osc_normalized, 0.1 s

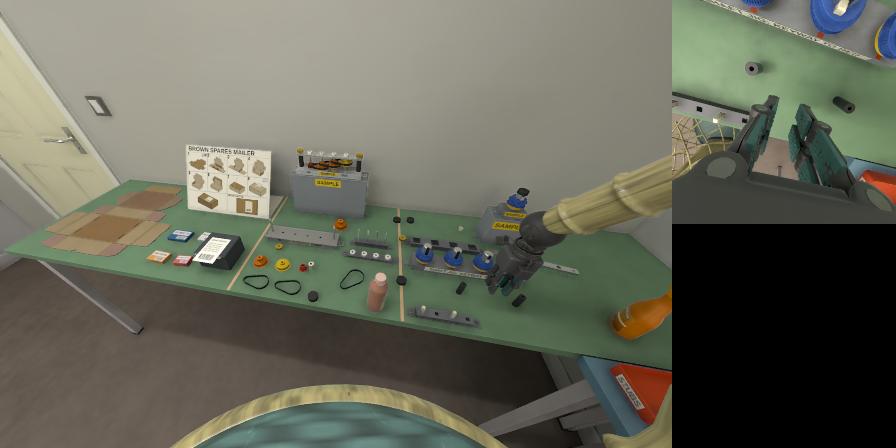R 510 -521 988, 1 -1 -100, -23 -97 1, 26. Base. Camera 135 -6 1575, 76 -4 -65, -5 -100 0

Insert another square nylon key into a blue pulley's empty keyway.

[-0.062, 0.126, -0.006, 0.000, 0.000, 0.000, 0.54, 0.000, 0.000, 0.000]
